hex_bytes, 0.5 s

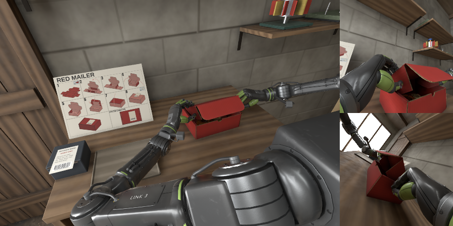R 289 472 677, -71 71 0, -71 -71 0, 0, tips 14 41 124, 22 50 126, 4 50 125, -12 51 122, -28 53 109. L 67 417 606, 77 27 58, 21 75 -63, 32, tips 15 -24 124, 21 -70 125, 4 -71 125, -12 -67 122, -28 -70 109. Base. Camera 1379, -4 57 82, 100 8 0

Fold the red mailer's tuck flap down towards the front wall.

802803802800800800FF78008008008008008008008008008008008008008008008967C487283580F892E938127747D98008607EB8008217F47FF8167F5800800800800800800
